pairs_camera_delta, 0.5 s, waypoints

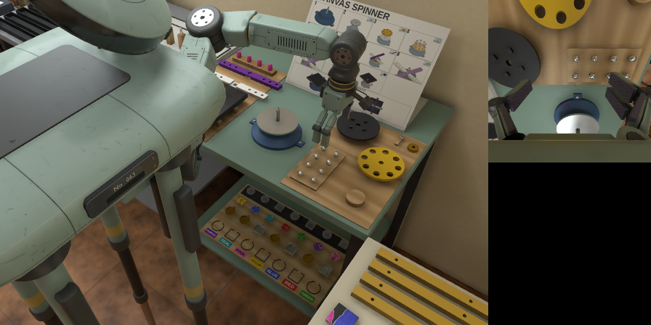R 238 -86 1152, 1 70 71, -62 56 -55, 120. Base. Camera 836, -1 -70 -71

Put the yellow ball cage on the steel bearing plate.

position x=+102 y=+54 z=-21 rotation rx=+0.1 ry=+0.3 rz=-0.3 | base forward=+0 left=+0 turn_left=+0.0
